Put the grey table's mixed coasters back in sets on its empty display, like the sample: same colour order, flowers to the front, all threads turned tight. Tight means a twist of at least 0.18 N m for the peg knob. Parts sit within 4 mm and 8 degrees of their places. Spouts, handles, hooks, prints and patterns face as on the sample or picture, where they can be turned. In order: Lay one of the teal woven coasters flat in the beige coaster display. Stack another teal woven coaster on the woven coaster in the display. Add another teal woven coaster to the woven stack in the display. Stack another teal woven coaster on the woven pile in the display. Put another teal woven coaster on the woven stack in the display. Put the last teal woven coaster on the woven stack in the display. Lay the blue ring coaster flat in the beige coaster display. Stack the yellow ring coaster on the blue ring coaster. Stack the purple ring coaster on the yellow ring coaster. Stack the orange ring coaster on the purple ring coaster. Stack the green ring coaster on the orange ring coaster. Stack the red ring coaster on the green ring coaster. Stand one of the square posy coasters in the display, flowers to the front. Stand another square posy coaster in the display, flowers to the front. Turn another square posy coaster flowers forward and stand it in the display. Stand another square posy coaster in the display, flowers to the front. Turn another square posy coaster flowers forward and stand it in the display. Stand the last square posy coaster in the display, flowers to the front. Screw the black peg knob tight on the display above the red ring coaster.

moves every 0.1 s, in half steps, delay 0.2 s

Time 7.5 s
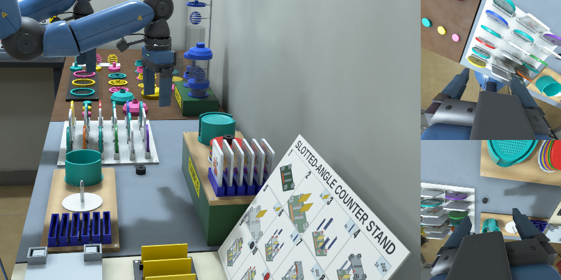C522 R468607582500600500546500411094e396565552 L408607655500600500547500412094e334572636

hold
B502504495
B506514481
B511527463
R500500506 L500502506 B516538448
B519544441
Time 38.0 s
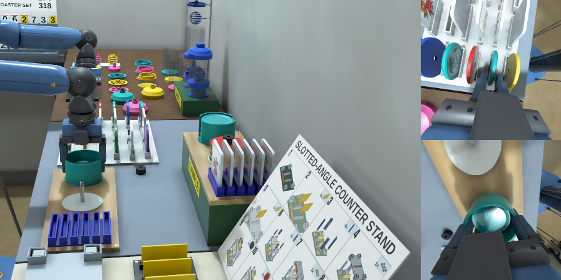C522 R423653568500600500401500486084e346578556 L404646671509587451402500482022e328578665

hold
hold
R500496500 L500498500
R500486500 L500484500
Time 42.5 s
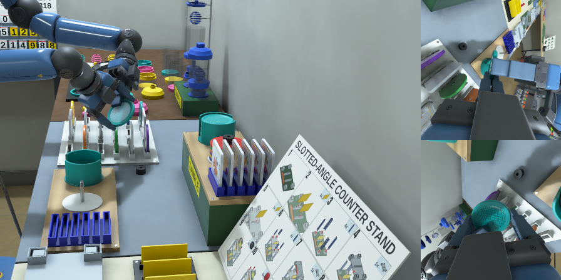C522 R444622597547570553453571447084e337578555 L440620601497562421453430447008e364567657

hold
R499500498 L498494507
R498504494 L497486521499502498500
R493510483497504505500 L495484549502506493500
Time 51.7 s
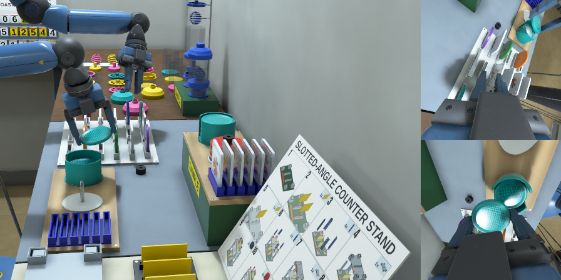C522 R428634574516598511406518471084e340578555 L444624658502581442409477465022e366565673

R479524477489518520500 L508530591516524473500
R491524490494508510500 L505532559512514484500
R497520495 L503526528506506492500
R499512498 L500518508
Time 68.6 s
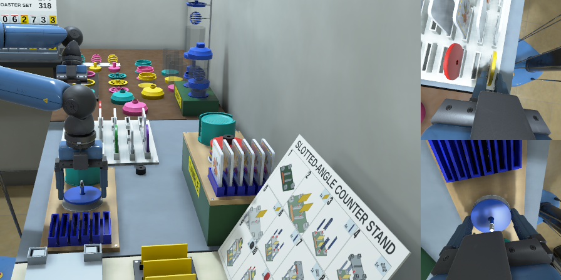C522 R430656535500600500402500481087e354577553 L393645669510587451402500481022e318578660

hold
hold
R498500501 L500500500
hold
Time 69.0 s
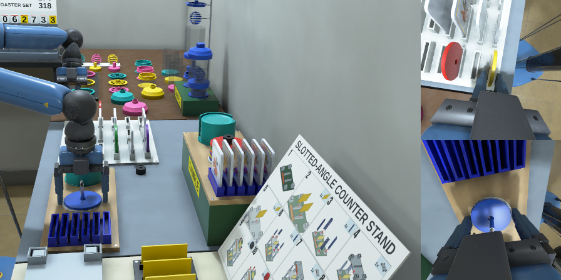C522 R430657535500600500402500481094e355577553 L393645669510587451402500481011e318578660

R500500500
hold
R500496500 L500496500
R500486500 L500480500
R500472500 L500458500
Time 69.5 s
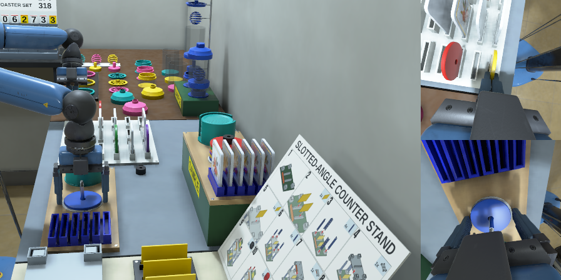C522 R430657535500600500402500481094e354577553 L393645669510587451402500481007e318578660

R501448502 L500422500
R500428506501498498500 L503396495498500501500
R502428522506494492500 L518408474494494508500
R507438542508486485500 L536434449490486517500
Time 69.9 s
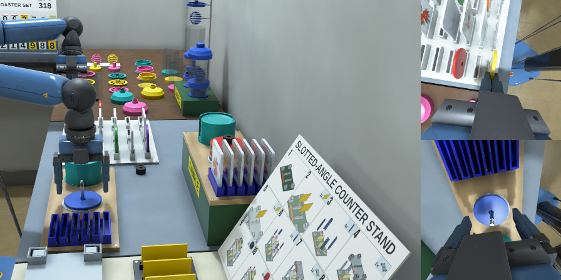C522 R430646536501600500402501480094e352577553 L393629669510587451402500481007e317578659

R513450565513480478500 L558466422486480524500
R517460580517474473500 L573492402481474530500
R517464587519472470500 L581504393479470530500
R517464588518472468500 L581504391479470530500
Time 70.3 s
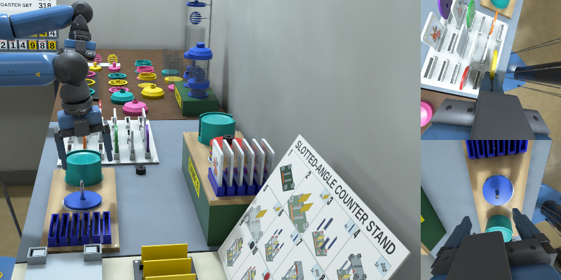C522 R432634549516598511407519467094e344578555 L405621653502583444407481468007e327578663

R516462589518472468500 L581502391480470532500
R514460590518472468500 L581502391482468532500
R514460590520472468500 L581502393482468532500
R516462589521470470500 L582502395481470530500
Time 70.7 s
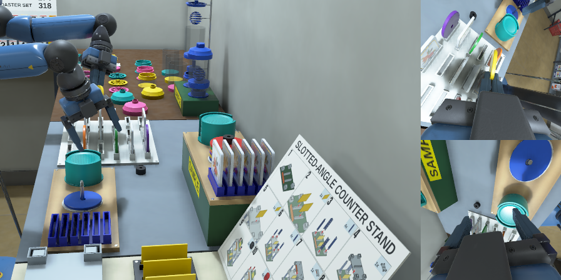C522 R436626568534590528423544453094e336578556 L422622629497574433424454453007e344575663

R515462587519472470500 L580500398481470530500
R514466583517476473500 L570498407483472527500
R514482567513480478500 L544494432488482518500
R513498548508488485500 L518490460494490510500
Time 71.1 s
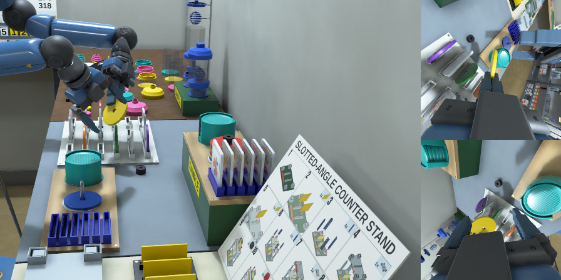C522 R439618587545576548446565447094e333578555 L439622607496563423448433447007e363568658

R510504528506494492500 L503488481
R506506513 L496490493
R503504505 L495496497
hold
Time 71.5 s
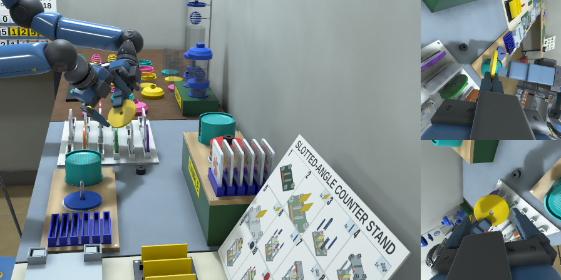C522 R441618594547570553454571447094e334578555 L441620601497562421454429447007e365567657

hold
hold
R501504502
R503508503
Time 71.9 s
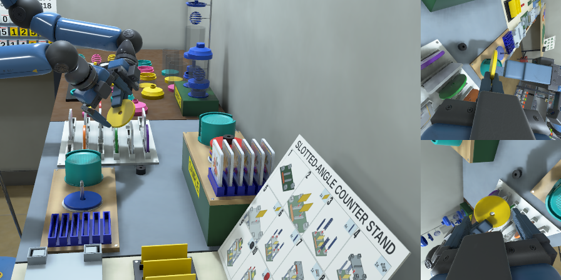C522 R442618594547570554454571447094e335578555 L441620601497561421454429447007e364567657

R506512509
R509516512
R509514510
R506508507498500501460
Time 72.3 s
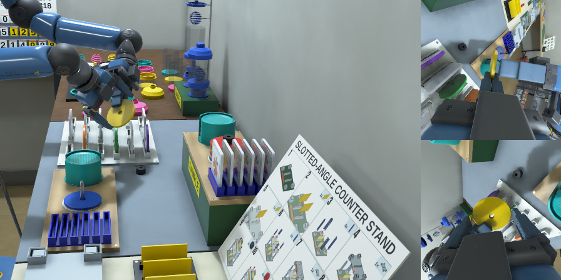C522 R443621596547570554454571447094e336578555 L440620601497561421453429447007e364567657

R501504502498500501460
R500500500500500500460
R500498500502500499460
R500498500500500500490 L498500499500500500515
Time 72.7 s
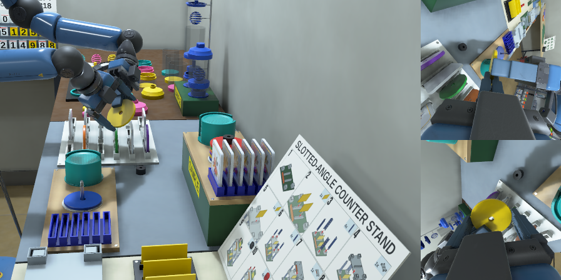C522 R444622597546571553453570446087e337578555 L441620601497561421454429447007e365567657

R500498500500500500490
R500498500500500500490
hold
hold
L500498500
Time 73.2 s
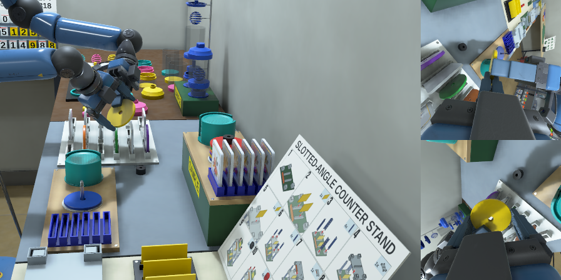C522 R444622596546571553454570446087e337578555 L441620601497561421454429447010e364567657

R500500500 L501496502
R499504496 L501490512
R498508486501502502500 L502486524501502498500
R494514462496508509500 L508486537506510490500
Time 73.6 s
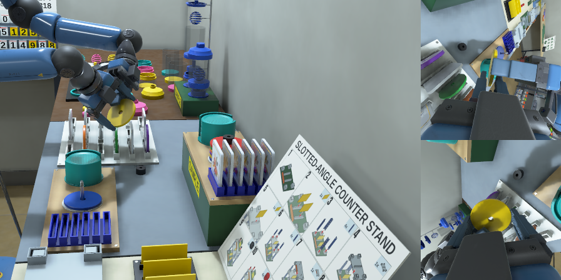C522 R444622596546571553453571446087e337578555 L440619601497561421453429447022e364567657

R489522435490516517500 L516490543511518480500
R483526405483526527500 L523504539515526471500
R475528384477534537500 L529520532520532466500
R473528375474538542500 L531526529523534463500
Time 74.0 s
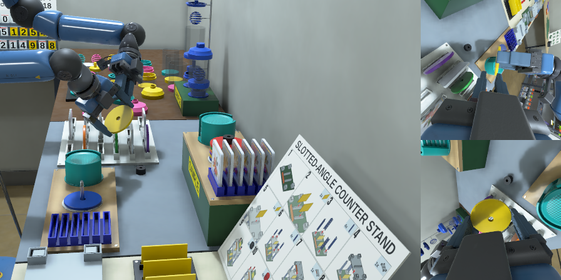C522 R442626586544577546443563448087e337578556 L443617609497566425441438448022e367566659

R472526371475540544500 L532524529523534461500
R469526370473540545500 L533524531523534461500
R468526374473538545500 L531526531523534463500
R472524389477534539500 L530526527522532465500
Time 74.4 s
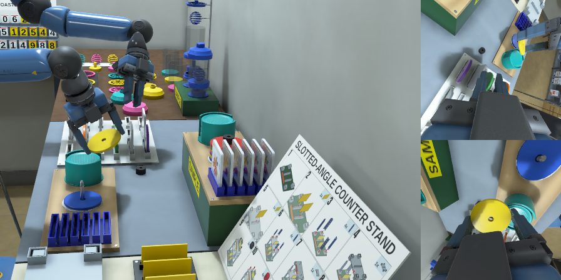C522 R436632558526595520414532460087e343578556 L450622616500578437415467459022e372563658

R476522411482528532500 L530524525518528468500
R485524444487518520500 L520528520514520476500
R493524475492508508500 L511530511508512485500
R498518492 L503522503504506493500
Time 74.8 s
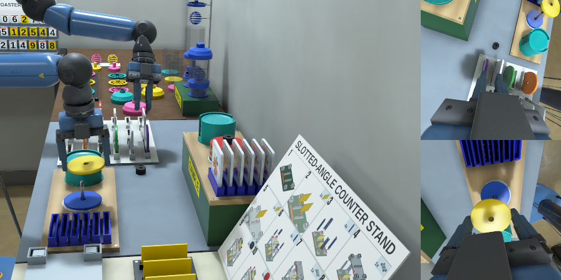C522 R430638537502600502402503479087e352577553 L457628622507586449403495477022e374561658

R499512498 L501514502
hold
hold
hold
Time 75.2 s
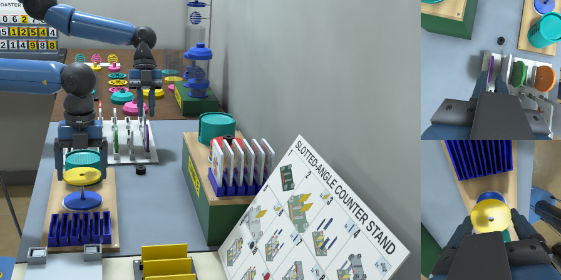C522 R430642535500600500402500481087e352577553 L457633623509587451402500481022e375560658

hold
R498504501 L500508500
R499510502 L500518500
R499524502 L498530501
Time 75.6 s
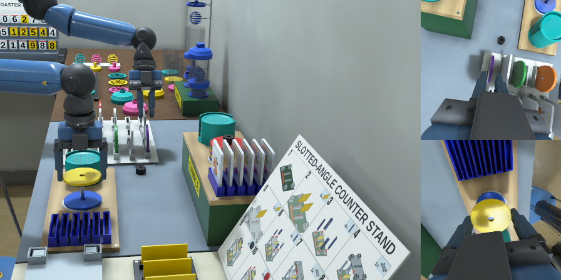C522 R430642535500600500402500481087e352577553 L458634623509587451402500481022e375560657

R498536501 L500540500
R498546501 L500542500
R500548500 L500536500
R500536500 L501524502
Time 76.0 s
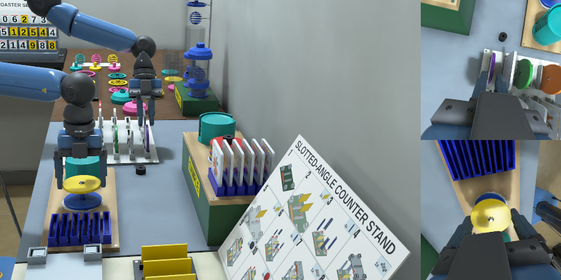C522 R429650535500600500402500481087e353577553 L457642623509587451402500481022e380557657

R500520500500500500510 L501512502500500500478
R498508501
L500500500
hold
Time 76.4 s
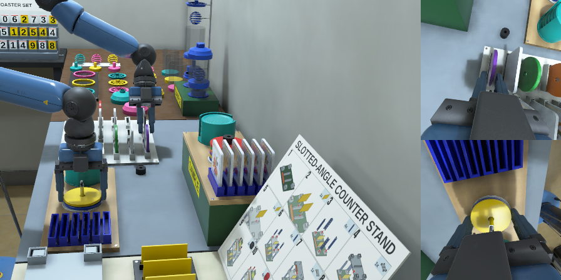C522 R430655535500600500402500481087e354577553 L458645623509587451402500481012e383553657

hold
hold
R500498500 L500498500
R500484500 L500486500
R500468500 L500468500
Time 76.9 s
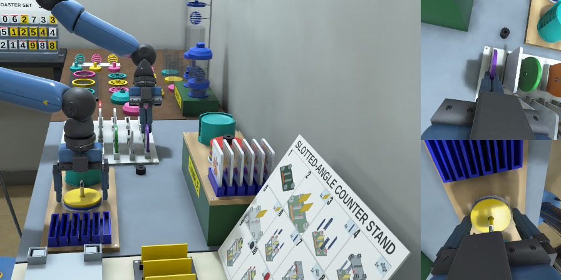C522 R429655535500600500402500481094e354577553 L458645623509587451402500481007e384553657

R501448504501500498500 L500440500
R501434510503498495500 L498418501
R504432532506490490500 L493412496495496505500
R511440557511480480500 L488418487491488513500
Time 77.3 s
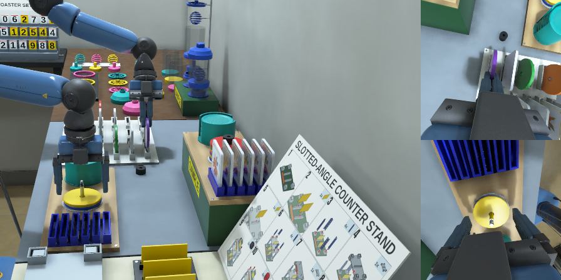C522 R430647536501600501402501481094e351577554 L458636623509587451402500481007e375560658

R515450579516474473500 L481444476486478524500
R519456592518472468500 L472476464480470534500
R520458596520470466500 L468496459475466540500
R518458599522468465500 L468502457474462542500
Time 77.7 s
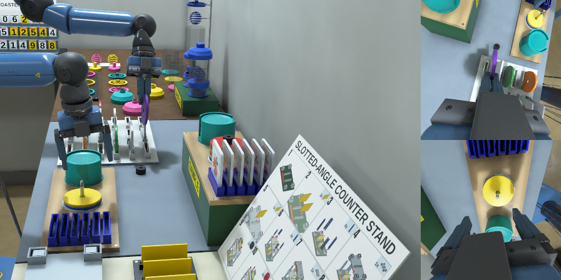C522 R432634549517598511408519467094e342578556 L454621619505584445406485469007e372562658

R518458599522468465500 L468502457475460544500
R516456599522468465500 L468504457475462544500
R516456597522468465500 L468502459477464539500
R515458595520470468500 L471498462480468534500
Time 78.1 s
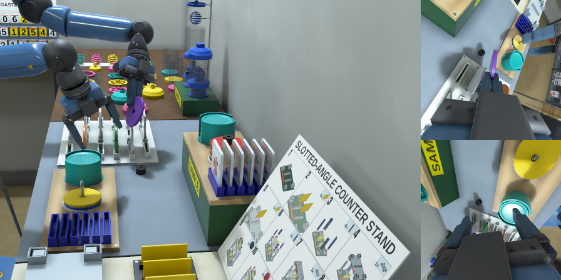C522 R436625571536588531426547452094e335578556 L447622610497572431428450451007e371563657

R516470583517476473500 L478492471486478524500
R515488564513482480500 L485488481493490512500
R515502541507490488500 L491490488497496503500
R511508520 L494492491498498501500
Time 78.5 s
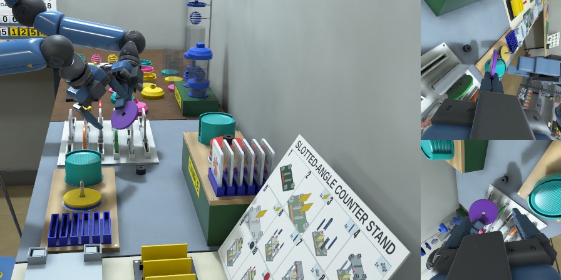C522 R440617590546574550449568447094e334578555 L442621602497562422453430446007e366566657

R506506507
hold
hold
hold
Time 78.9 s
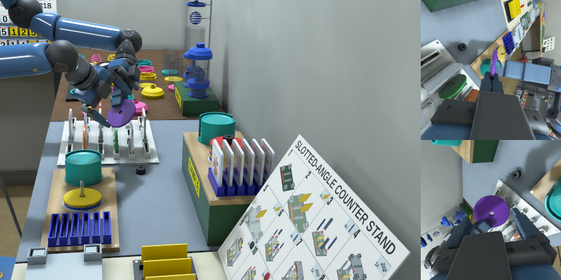C522 R442618594547571553453571447094e335578555 L441620601498561421454429447007e364567657

hold
R502504501
R505508503
R508512508
R509516510
R508514508
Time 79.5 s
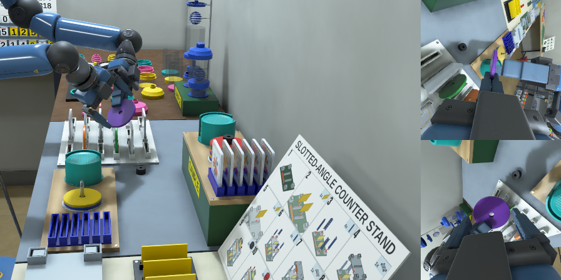C522 R443620594547571553453571447094e336578555 L441620601498561421454429447007e364567657

R506508507500500500460
R501504504500500500460
R501502502500500500460
R500500500502500499460
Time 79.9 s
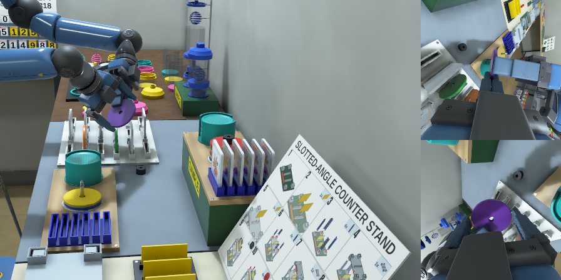C522 R444622596547571553453571447094e337578555 L441620601498561421454429447007e364567657

R500498500502500499490 L499498498500500500515
R500498500500500500490
R500498500500500500490
hold
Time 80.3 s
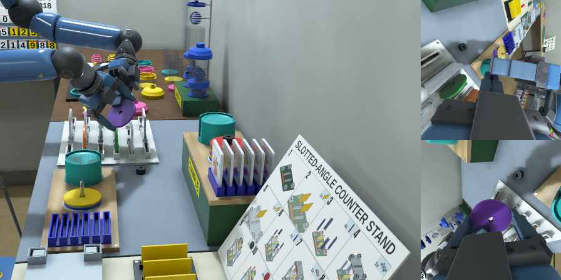C522 R444622596547571553454571447087e337578555 L441619601498562421454430446007e364567657

hold
hold
R500500500 L499498502
R499504496 L499492513
R498508486499502502500 L496486524501504498500
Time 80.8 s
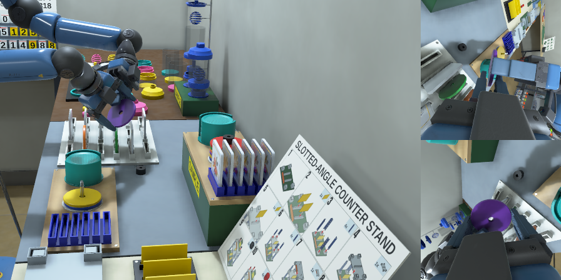C522 R444622596547571553453571447087e338578555 L441619601498561421454429447022e364567657

R494514462494508510500 L485486531506510490500
R487520435490516517500 L474492534511516480500
R481524406483526527500 L460506527517526471500
R475528384477534537500 L451518517520532466500
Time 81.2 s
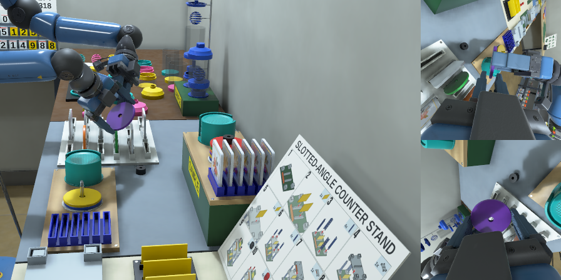C522 R444625590545574550448567447087e337578556 L439617606497564423447434447022e360569658

R471528375474538542500 L447524512521534463500
R470526371475540544500 L450526513523536463500
R470526371475540544500 L450526513523536463500
R469526376475538544500 L452524513521534463500
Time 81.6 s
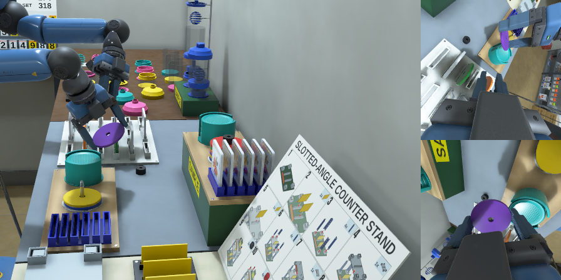C522 R438631565532591526420541455087e340578556 L428621611499575434421459455022e348574658

R471524390475534540500 L454526514519532464500
R476524409480528532500 L457526511518530468500
R485524444487518520500 L469528508515522477500
R493524475494508508500 L483530505507512486500
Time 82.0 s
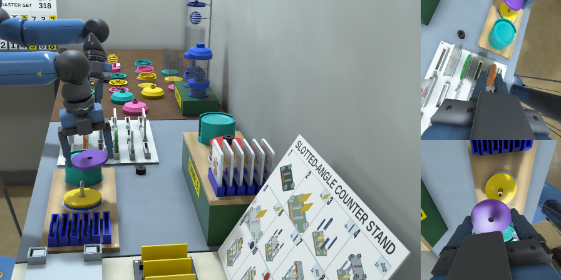C522 R431637540506600505403507476087e350578554 L418627614506584447404490473022e334577659

R498520492497502503500 L492524502502504493500
R501512498 L498516501
R502504501 L500508500
hold
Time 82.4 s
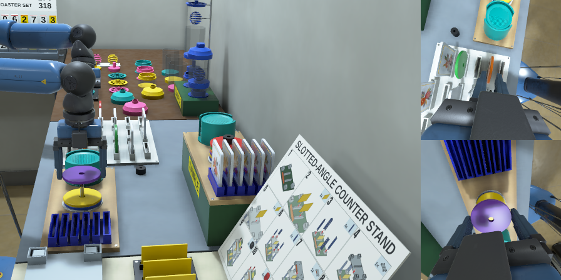C522 R430641535500600500402500481087e352577553 L414632614510586451402501481022e330578660

R498500501
hold
hold
hold
